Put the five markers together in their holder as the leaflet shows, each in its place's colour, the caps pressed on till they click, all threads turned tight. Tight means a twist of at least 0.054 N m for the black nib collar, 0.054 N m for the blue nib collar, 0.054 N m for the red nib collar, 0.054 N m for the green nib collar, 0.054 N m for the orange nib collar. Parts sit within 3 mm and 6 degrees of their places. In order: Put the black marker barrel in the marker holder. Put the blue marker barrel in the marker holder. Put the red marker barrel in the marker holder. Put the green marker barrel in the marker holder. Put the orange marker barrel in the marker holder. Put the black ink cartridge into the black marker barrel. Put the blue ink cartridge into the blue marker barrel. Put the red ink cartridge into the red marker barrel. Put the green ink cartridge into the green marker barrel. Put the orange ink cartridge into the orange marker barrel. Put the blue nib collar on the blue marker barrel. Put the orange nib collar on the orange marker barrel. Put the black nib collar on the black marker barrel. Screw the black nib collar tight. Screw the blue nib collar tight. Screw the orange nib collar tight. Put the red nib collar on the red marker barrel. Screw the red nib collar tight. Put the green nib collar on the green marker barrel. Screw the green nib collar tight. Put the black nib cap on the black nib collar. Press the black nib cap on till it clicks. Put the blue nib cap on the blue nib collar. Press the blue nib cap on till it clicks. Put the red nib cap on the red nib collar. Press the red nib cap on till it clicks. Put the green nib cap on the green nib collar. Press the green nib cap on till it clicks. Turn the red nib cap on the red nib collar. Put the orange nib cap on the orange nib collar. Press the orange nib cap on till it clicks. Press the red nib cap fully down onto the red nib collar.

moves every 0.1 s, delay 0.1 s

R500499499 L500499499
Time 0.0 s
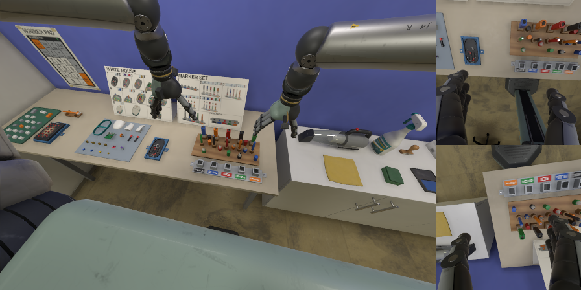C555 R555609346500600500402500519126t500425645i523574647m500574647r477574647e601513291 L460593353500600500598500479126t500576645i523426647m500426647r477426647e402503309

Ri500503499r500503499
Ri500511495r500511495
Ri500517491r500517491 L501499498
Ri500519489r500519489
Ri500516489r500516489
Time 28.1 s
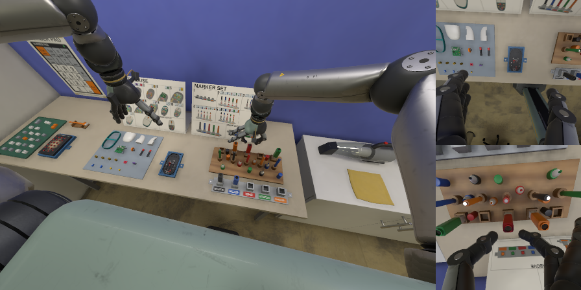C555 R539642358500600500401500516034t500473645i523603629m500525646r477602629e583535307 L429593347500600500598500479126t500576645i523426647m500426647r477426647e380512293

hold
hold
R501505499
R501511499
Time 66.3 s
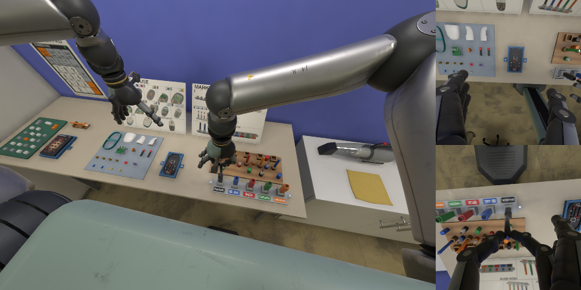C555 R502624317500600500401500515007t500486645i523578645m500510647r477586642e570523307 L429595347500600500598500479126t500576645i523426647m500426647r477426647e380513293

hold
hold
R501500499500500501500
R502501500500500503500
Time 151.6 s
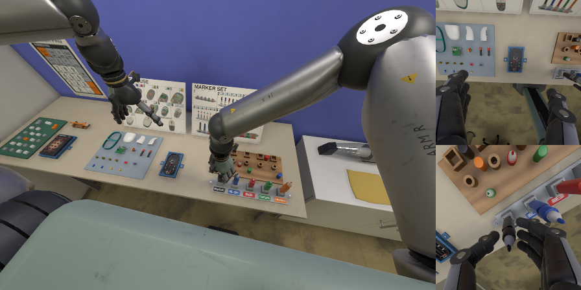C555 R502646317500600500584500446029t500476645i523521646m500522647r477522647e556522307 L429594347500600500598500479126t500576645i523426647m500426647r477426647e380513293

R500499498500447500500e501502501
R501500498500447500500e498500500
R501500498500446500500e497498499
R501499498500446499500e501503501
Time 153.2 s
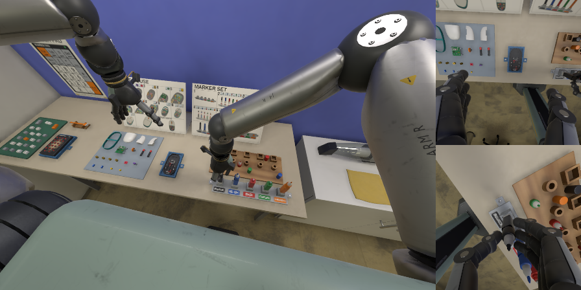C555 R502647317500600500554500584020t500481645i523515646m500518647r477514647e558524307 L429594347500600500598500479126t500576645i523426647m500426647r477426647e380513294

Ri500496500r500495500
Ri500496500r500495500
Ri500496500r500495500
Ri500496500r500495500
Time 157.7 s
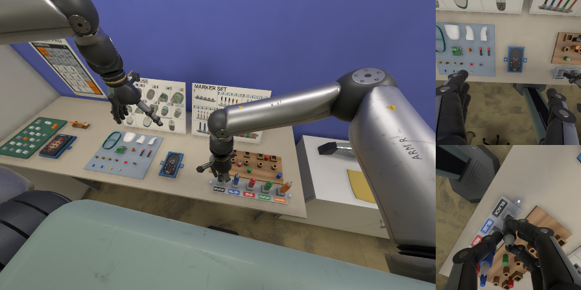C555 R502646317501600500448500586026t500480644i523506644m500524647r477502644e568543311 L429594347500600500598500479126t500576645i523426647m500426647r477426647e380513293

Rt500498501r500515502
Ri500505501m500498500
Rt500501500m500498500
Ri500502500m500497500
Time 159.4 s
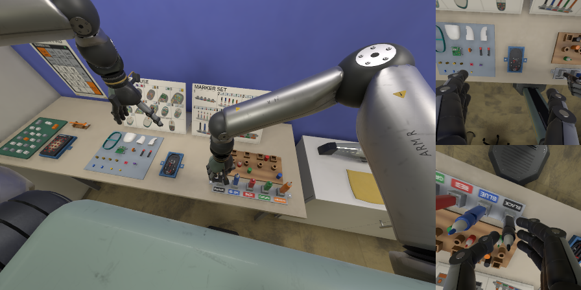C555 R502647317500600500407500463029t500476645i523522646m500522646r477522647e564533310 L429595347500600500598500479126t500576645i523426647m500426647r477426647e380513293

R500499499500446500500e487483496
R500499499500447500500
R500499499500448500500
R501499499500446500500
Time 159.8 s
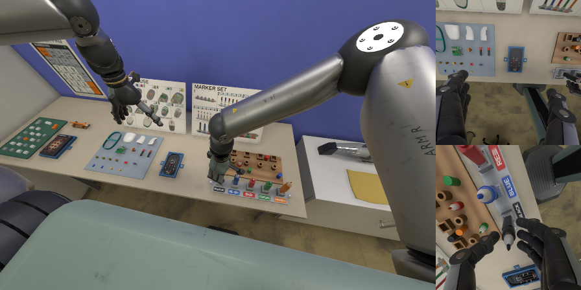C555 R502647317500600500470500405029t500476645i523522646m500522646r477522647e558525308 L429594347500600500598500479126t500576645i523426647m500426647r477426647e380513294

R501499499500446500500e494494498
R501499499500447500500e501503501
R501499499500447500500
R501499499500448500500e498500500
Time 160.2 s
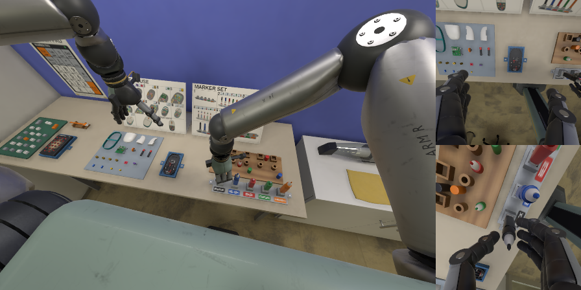C555 R502647317500600500539500408029t500476645i523522646m500522646r477522647e557523307 L429594347500600500598500479126t500576645i523426647m500426647r477426647e380513294

R500499498500447500500e499501500
R500500498500446500500e500504501
R501499499500447500500e498500500
R501499499500447500500e500502501
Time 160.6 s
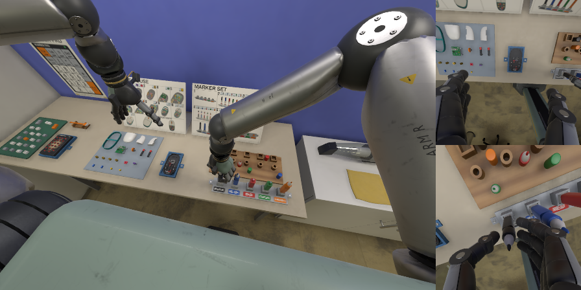C555 R502647317500600500593500464029t500476645i523522646m500522646r477522647e557523307 L429594347500600500598500479126t500576645i523426647m500426647r477426647e380513293

R501499499500448500500e499501500
R501500498500447500500e501504501
R501499498500446500500e498500500
R501499498500447500500e498500500
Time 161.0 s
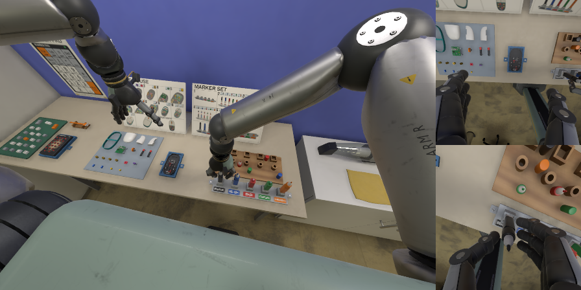C555 R502647317500600500591500541029t500476645i523522646m500522646r477522647e557523307 L429594347500600500598500479126t500576645i523426647m500426647r477426647e380513293

R500499499500450500500
R500500499500468500500
R501499499
hold
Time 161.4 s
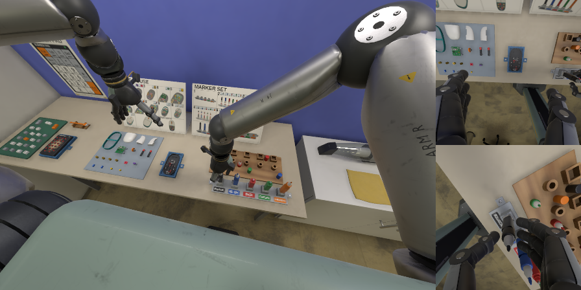C555 R502647317500600500554500584029t500476645i523522646m500522646r477522647e555521307 L429594347500600500598500479126t500576645i523426647m500426647r477426647e380513294

R501499499500500500500t500501500i500499500m500499500r500498500
Rt500504500i500495500m500495500r500495500
Rr500495500
Rt500504500i500495500m500495500r500495500
Rt500504500i500495500m500495500r500495500
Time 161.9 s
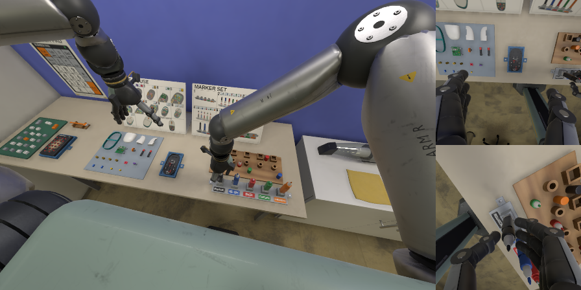C555 R502647317500600500554500584023t500479645i523518646m500519646r477518647e555521306 L429594347500600500598500479126t500576645i523426647m500426647r477426647e380513293

Rt500499500i500495500m500501500r500495500
Rt500499500i500495500m500501500r500495500
Ri500495500r500494500
Ri500495500r500494500
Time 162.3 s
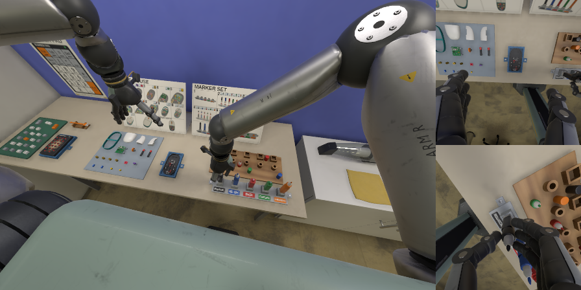C555 R502647317500600500554500584022t500479645i523513647m500519647r477512647e555521306 L429594347500600500598500479126t500576645i523426647m500426647r477426647e380513294

Ri500495500r500494500
Ri500495500r500495500
Rt500501500i500499500m500499500r500499500
Rt500508498i500497499m500495499r500497498
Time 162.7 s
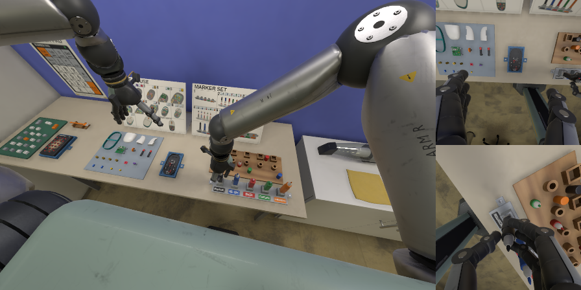C555 R502647317500600500554500584022t500479645i523507647m500519647r477506647e555521306 L429594347500600500598500479126t500576645i523426647m500426647r477426647e380513294

Rt500514495i500495497m500492497r500494496
Rt500517493i500493496m500490496r500492496
Rt500514494m500489496
Rm500486496
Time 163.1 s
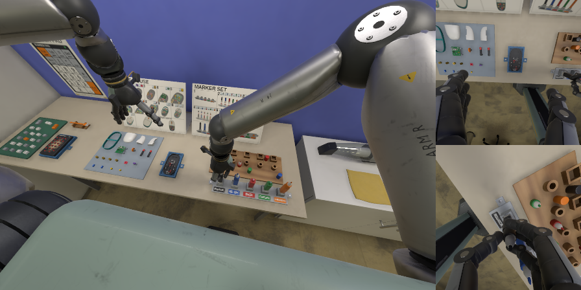C555 R502647317500600500554500584018t500484643i523502644m500520647r477500644e555521306 L429594347500600500598500479126t500576645i523426647m500426647r477426647e380513293

Rt500510496i500498500m500484495
hold
R501499499500504500500
R501499499500522500500
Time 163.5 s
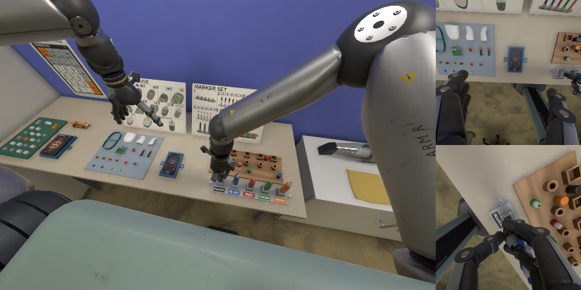C555 R502647317500600500556500583017t500485643i523499643m500520647r477497643e555521307 L429594347500600500598500479126t500576645i523426647m500426647r477426647e380513293

R501499499501542501500
R501499499501551501500
R501500498500552500500
R501500498500552500500
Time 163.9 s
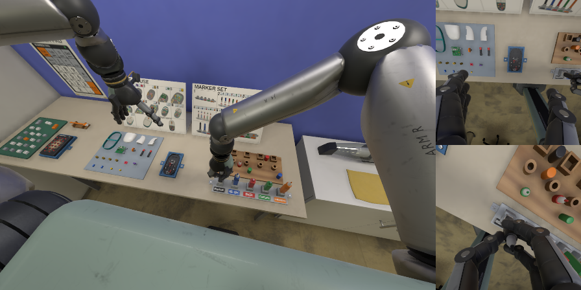C555 R502647317500600500596500528017t500485643i523499643m500520647r477497643e560528308 L429594347500600500598500479126t500576645i523426647m500426647r477426647e380513293

R501500499500553500500
R501500499500553500500
R501500499501553500500
R501500499501552501500
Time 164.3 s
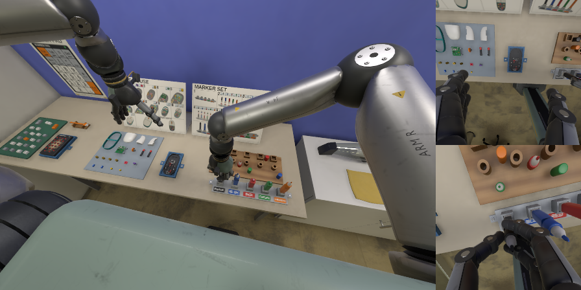C555 R502647317500600500592500460017t500485643i523499643m500520647r477497643e564533310 L429594347500600500598500479126t500576645i523426647m500426647r477426647e380513293

R501500498501553501500e508515502
R501499499500554500500
R501499499500553500500
R501500498501553500500t500510496m500483494r500499500
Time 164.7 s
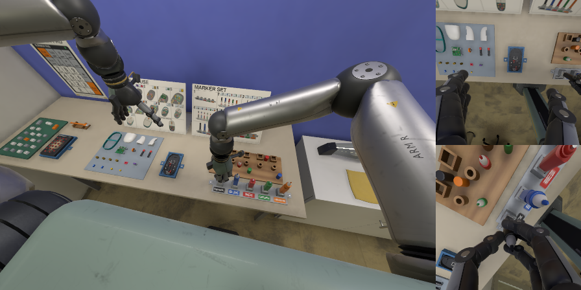C555 R502648317500600500536500407017t500485643i523499643m500520647r477497643e567540311 L429595347500600500598500479126t500576645i523426647m500426647r477426647e380513294

R501500498501553500500e502510500
R500500499501554500500e498499500
R501499499500553500500
R501499499500552500500e502501501
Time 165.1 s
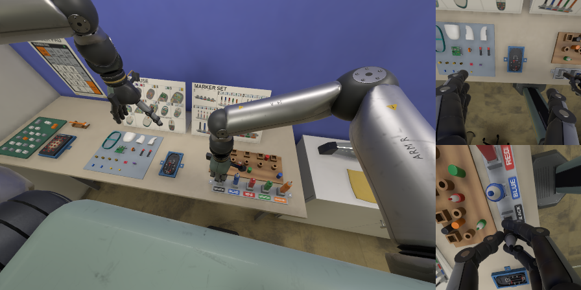C555 R502646317500600500459500409017t500485643i523499643m500520647r477496643e568543311 L429594347500600500598500479126t500576645i523426647m500426647r477426647e380513293

R502500499501553500500e499499500
R501500499501553500500e498501500
R501500498501553500500e498499500
R501499499501554500500
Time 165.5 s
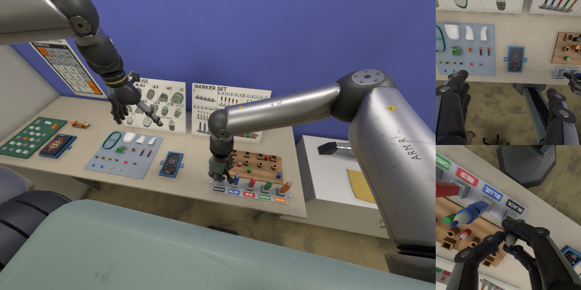C555 R502647317500600500406500465017t500485643i523499643m500520647r477496643e569544311 L429594347500600500598500479126t500576645i523426647m500426647r477426647e380513293

R501499498501553500500e498498500
R501499498500554501500
R501499499500551501500e501500500
R501500499500538500500e496494500
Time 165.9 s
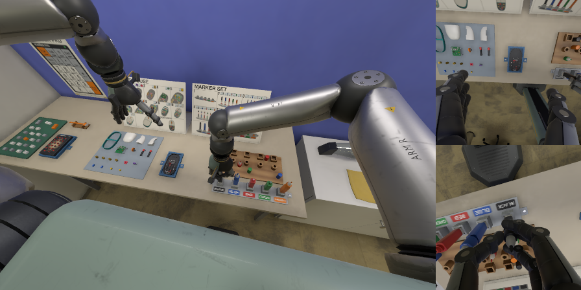C555 R502647317500600500409500542017t500485643i523499643m500520647r477496643e569544311 L429594347500600500598500479126t500576645i523426647m500426647r477426647e380513293

R500499499501527500500
R500499499501520500500
R501499499500518500500
R502499499500518500500
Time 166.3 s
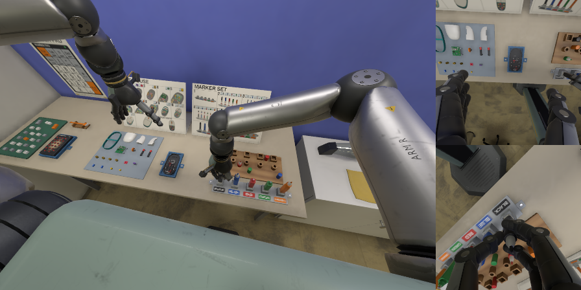C555 R502647317500600500432499574017t500485644i523499643m500520647r477496643e569544311 L429594347500600500598500479126t500576645i523426647m500426647r477426647e380513294

R502500499500518500500
R501499499500511500500
hold
hold
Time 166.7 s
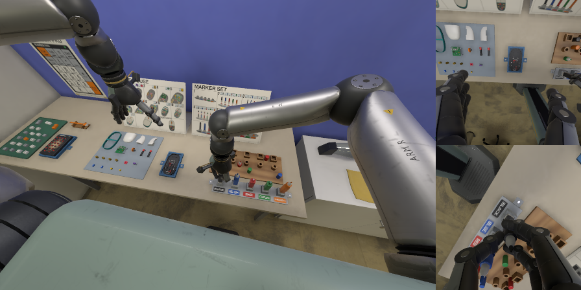C555 R502647317500600500448500586017t500485644i523499643m500520647r477496643e570546311 L429594347500600500598500479126t500576645i523426647m500426647r477426647e380513293

Rt500508497m500487496
Rt500503499m500495499
Rt500499500m500501500
Ri500501500r500501500
Rt500499500i500502500m500501500r500502500
hold
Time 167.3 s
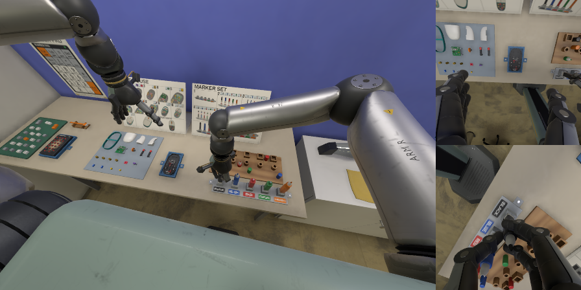C555 R502647317500600500448500586021t500483644i523499643m500521647r477496643e570546311 L429594347500600500598500479126t500576645i523426647m500426647r477426647e380513293

Rt500497499i500504500m500503499r500504500
Rt500492500i500511502m500506500r500511502
Rt500491501i500517503m500506500r500516503
Rt500494501i500517503m500503500r500517503
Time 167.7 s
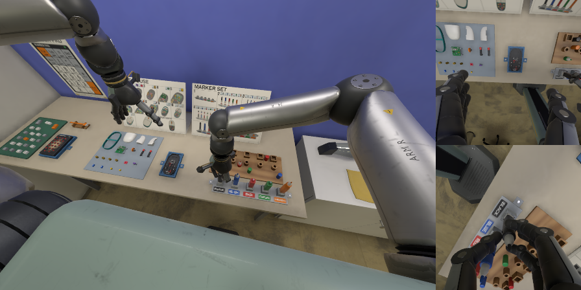C555 R502647317500600500449500586029t500479644i523506644m500525647r477504644e570546311 L429594347500600500598500479126t500576645i523426647m500426647r477426647e380513293

Ri500512502m500500499r500515502
Rt500500501m500498500
Rt500501500i500503500m500498500
Rt500502500i500502500m500497500
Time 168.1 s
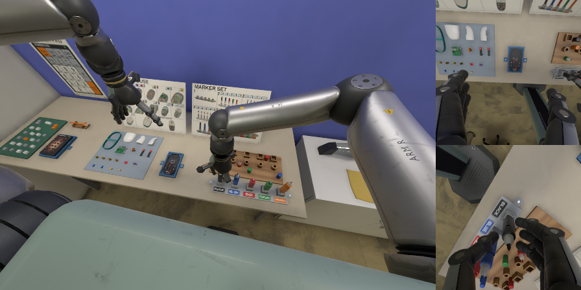C555 R502647317500600500449500586033t500475645i523520647m500526647r477520646e570546311 L429594347500600500598500479126t500576645i523426647m500426647r477426647e380513293

Rm500497500
Rt500501500m500497500
hold
R501498499t500499500i500502500m500501500r500502500
R501492499m500501500
R500483499500499500500e498484499
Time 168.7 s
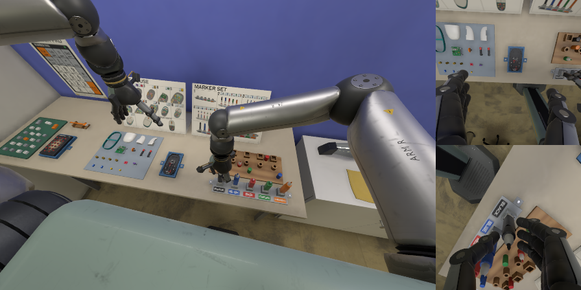C555 R502647317500600500449500586029t500476645i523523647m500523647r477522646e570546311 L429594347500600500598500479126t500576645i523426647m500426647r477426647e380513293

R500472499500497500500t500499500e497468497
R501465498500494500500e499464495
R504468497500484500500e504469494
R508476497500473500500
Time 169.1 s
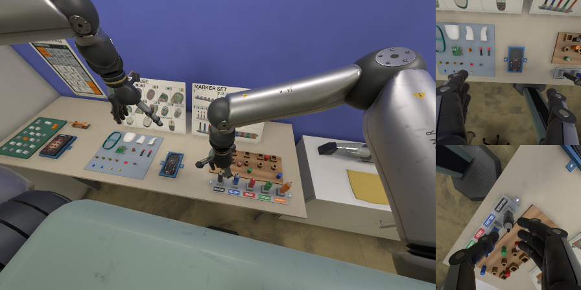C555 R502635317500600500442500582031t500475645i523524647m500523647r477523646e570534309 L429594347500600500598500479126t500576645i523426647m500426647r477426647e380513293

R510486497499468500500
R509493498499467500500
R509496498500466500500
R508497497500466500500e503488496
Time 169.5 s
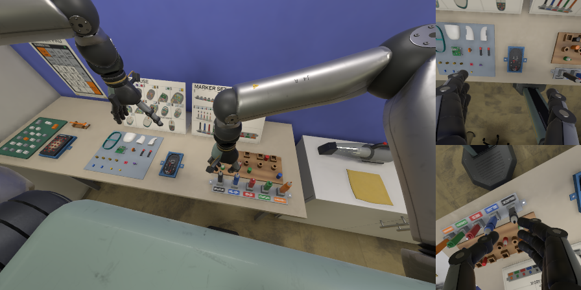C555 R506629316500600500411500545031t500475645i523524647m500523647r477523646e573527307 L429594347500600500598500479126t500576645i523426647m500426647r477426647e380513293

R509497497500466500500
R509498497500466500500
R509499497500466500500
R508500497500466500500
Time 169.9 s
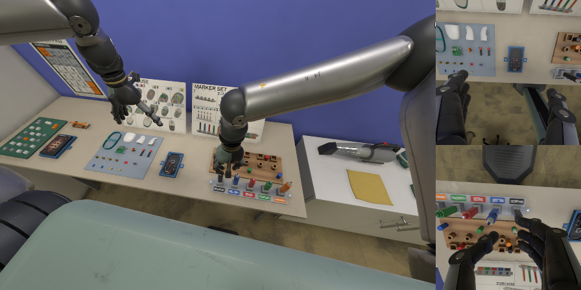C555 R510629316500600500400500497031t500475645i523524647m500523647r477523646e575522306 L429594347500600500598500479126t500576645i523426647m500426647r477426647e380513294

R509500498500466499500
R509499498500467499500
R509499497500466500500
R509500497500465500500
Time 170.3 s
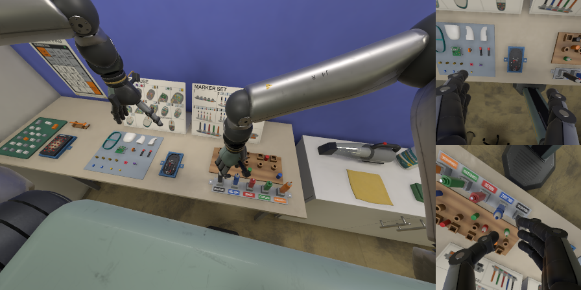C555 R513629315500600500414500448031t500475645i523524647m500523647r477523646e576520304 L429594347500600500598500479126t500576645i523426647m500426647r477426647e380513293

R509501497500466500500
R509501497500467500500
R509502497500466500500
R508503497500467500500
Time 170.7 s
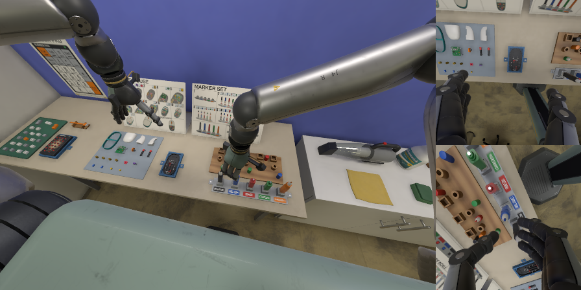C555 R517630315500600500451500413031t500475645i523524647m500523647r477523646e579517303 L429594347500600500598500479126t500576645i523426647m500426647r477426647e380513293

R507503498500472500500
R506504498500477500500e499496499
R505505498500484500500
R503505498500492500500
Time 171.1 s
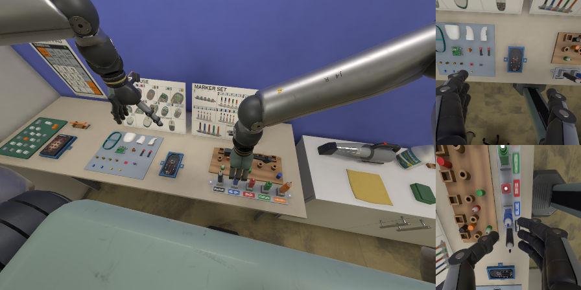C555 R519632314500600500490500401031t500475645i523524647m500523647r477523646e579516302 L429594347500600500598500479126t500576645i523426647m500426647r477426647e380513294

R502503498500496500500
hold
hold
hold
R501504500
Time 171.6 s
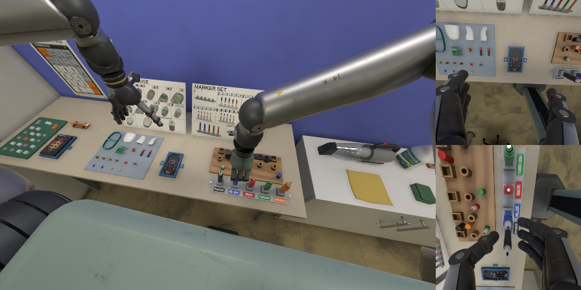C555 R520633314500600500494500400031t500475645i523524647m500523647r477523646e579516302 L429595347500600500598500479126t500576645i523426647m500426647r477426647e380513293

R502510501
R502517500
R501520500
R500520499500500500500
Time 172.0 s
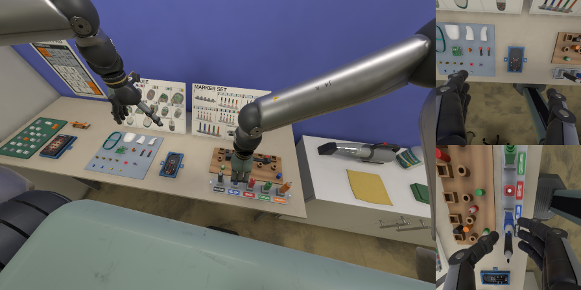C555 R520638315500600500493500400031t500475645i523524647m500523647r477523646e579519304 L429594347500600500598500479126t500576645i523426647m500426647r477426647e380513294

R501519499
R501514499
R501508498
R501504498
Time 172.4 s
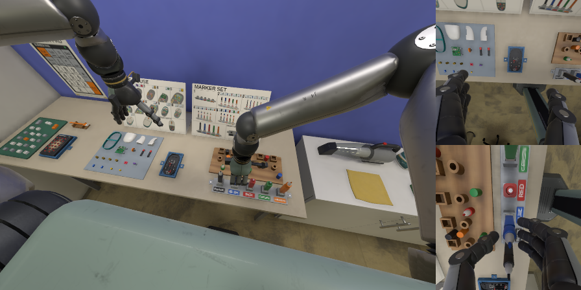C555 R520646315500600500494500400031t500475645i523524647m500523647r477523646e577526306 L429595347500600500598500479126t500576645i523426647m500426647r477426647e380513293

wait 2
Rt500502500i500498500m500498500r500499500
Rt500505500i500495500m500495500r500496500
hold
R501499499t500505500i500495500m500495500r500496500
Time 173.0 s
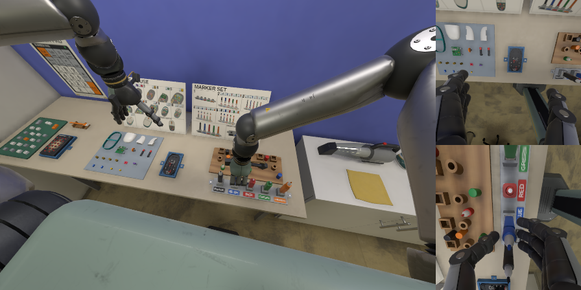C555 R520647315500600500493500400027t500476645i523522647m500522647r477522646e577526306 L429595347500600500598500479126t500576645i523426647m500426647r477426647e380513293

Rt500505500i500495500m500495500r500496500
Rt500505500i500495500m500495500r500496500
Rt500499500i500495500m500500499r500496500
Rt500499500i500495500m500500499r500496500
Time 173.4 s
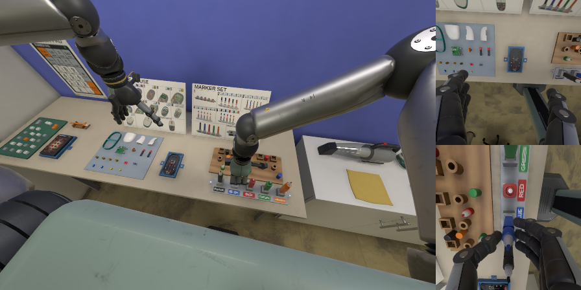C555 R520646315500600500493500400019t500481645i523516647m500518647r477517646e577526306 L429595347500600500598500479126t500576645i523426647m500426647r477426647e380513293

Ri500495500r500496500
Ri500495500r500496500
Ri500495500r500496500
Ri500495500r500496500
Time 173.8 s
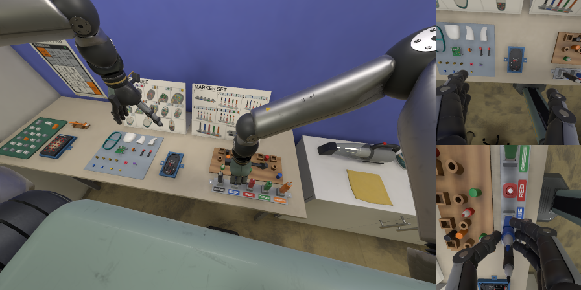C555 R520646315500600500493500400021t500480645i523510647m500519647r477513646e577526306 L429595347500600500598500479126t500576645i523426647m500426647r477426647e380513293

Ri500495500r500495500
Rr500495500
Rr500495500
Rt500504499i500499499m500499500r500500499
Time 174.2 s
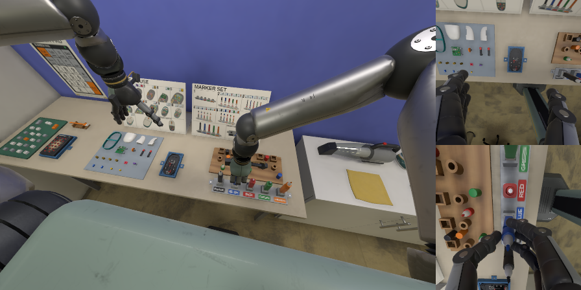C555 R520646315500600500493500400021t500480645i523504647m500519647r477507647e577526306 L429595347500600500598500479126t500576645i523426647m500426647r477426647e380513293

Rt500508498i500497499m500497499r500499499
Rt500511496i500496498m500494498r500498498
Ri500496498m500493498
Rt500509497i500496499m500491498r500497499
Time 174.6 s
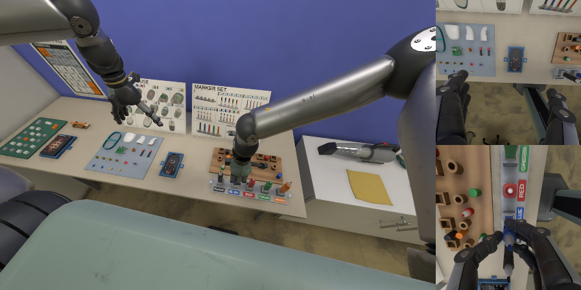C555 R520646315500600500493500400018t500483644i523502646m500519647r477505645e577526306 L429595347500600500598500479126t500576645i523426647m500426647r477426647e380513293

Rt500507497m500490497
Rt500507498
Rm500489497r500499500
R501499499500501500500t500508497i500499499m500488496
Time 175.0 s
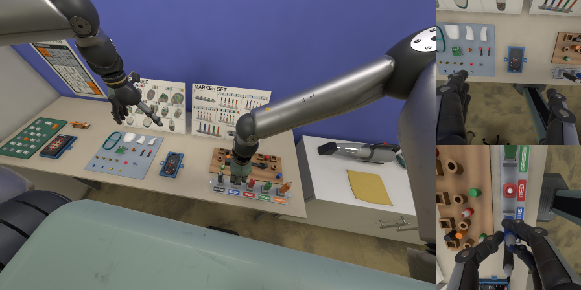C555 R520646315500600500493500400018t500485644i523498645m500520647r477503644e577526306 L429595347500600500598500479126t500576645i523426647m500426647r477426647e380513293

R501499499500506500500t500509497r500498500
R501499499501514500500i500498499m500487496
R501499499501529500500e503506501
R501499498500544500500
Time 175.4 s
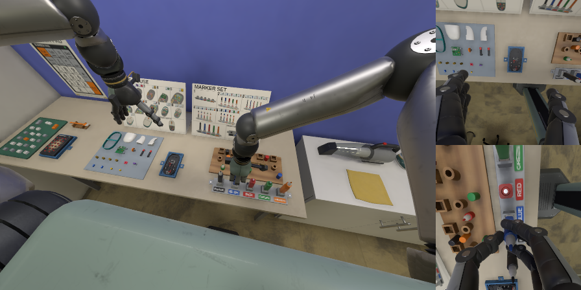C555 R520646315500600500478500403017t500485644i523497644m500520647r477501644e578527306 L429595347500600500598500479126t500576645i523426647m500426647r477426647e380513293

R501500498500551500500e507511501
R501500498501554500500
R501499498501554500500
R502499498501552500500
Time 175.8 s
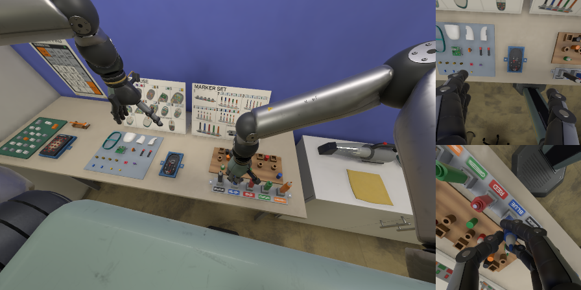C555 R520646314500600500417500444017t500485644i523496644m500520647r477501644e581531307 L429594347500600500598500479126t500576645i523426647m500426647r477426647e380513293

R502500498501553500500e505513501
R501500498501553500500
R500500498500552500500e504511501
R500500498500553500500
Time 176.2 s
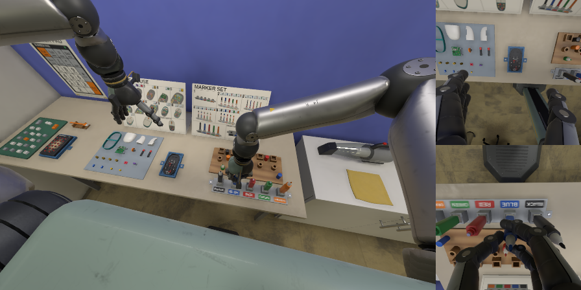C555 R520646314500600500402500519017t500485644i523496644m500520647r477501644e584537307 L429594347500600500598500479126t500576645i523426647m500426647r477426647e380513293

R501499499501554500500
R501500498501550500500t500507497m500489497e503509500
R501499498501532500500t500502499m500496499
Rt500499500m500501500
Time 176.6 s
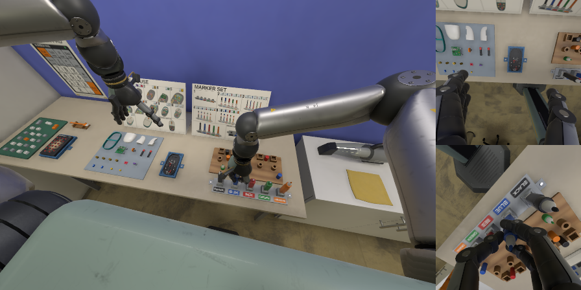C555 R520647314500600500440500580017t500485644i523496644m500520647r477501644e586542307 L429595347500600500598500479126t500576645i523426647m500426647r477426647e379513293

Ri500501500r500501500
Rt500499500i500502500m500501500r500502500
Rt500499500
Rt500497500i500504500m500503500r500504500
Rt500493500i500511501m500506499r500510501
